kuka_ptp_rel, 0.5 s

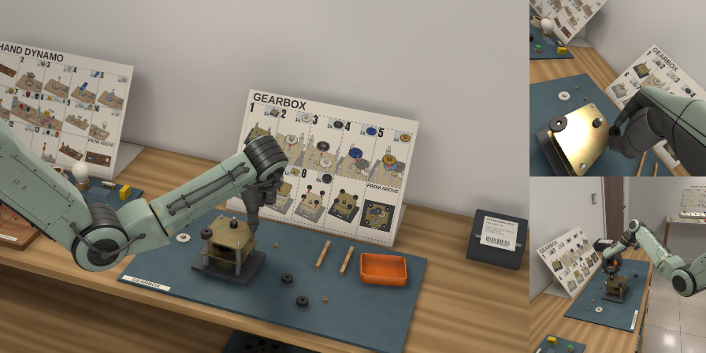R joints 51 29 83 33 -93 -56, 554 -388 982, 1 0 -100, 97 23 1, 9, tips 19 37 148, 21 77 150, 8 54 76, -13 51 67. Torso joints 736. Camera -777 -712 1944, 83 19 -53, 25 -97 4

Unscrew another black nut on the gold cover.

PTP_REL {A1 -0.18, A2 -1.56, A3 2.56, A4 -1.53, A5 1.92, A6 5.04}
GRIP(12.2)
SET_thumb({thumb_x -1.0, thumb_y -12.0, thumb_z 2.9})
SET_index({index_x -1.7, index_y 13.7, index_z 3.3})
